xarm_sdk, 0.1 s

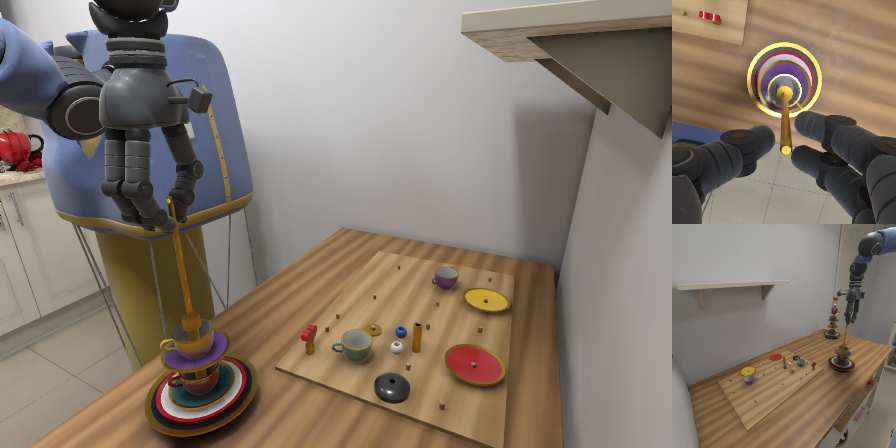R 520 -353 326, 0 0 -100, 23 -97 0, 14, tips 0 -19 176, 15 18 178, -15 17 178. Base. Camera 954 -622 475, -50 79 -35, 85 53 -1
arm.set_servo_cartesian([520.2, -352.6, 325.7, 179.9, -0.2, 13.5])
arm.set_gripper_position(77)
arm.move_thumb(0.0, -18.8, 176.3)
arm.move_index(15.2, 17.8, 178.2)
arm.move_middle(-15.2, 17.2, 178.1)
base.move(0.0, 0.0, 0.0)

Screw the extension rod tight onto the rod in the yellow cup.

arm.set_servo_cartesian([521.9, -355.7, 325.4, 180.0, -0.2, 36.5])
arm.set_gripper_position(76)
arm.move_thumb(0.0, -18.7, 176.3)
arm.move_index(15.2, 17.9, 178.2)
arm.move_middle(-15.2, 17.1, 177.4)
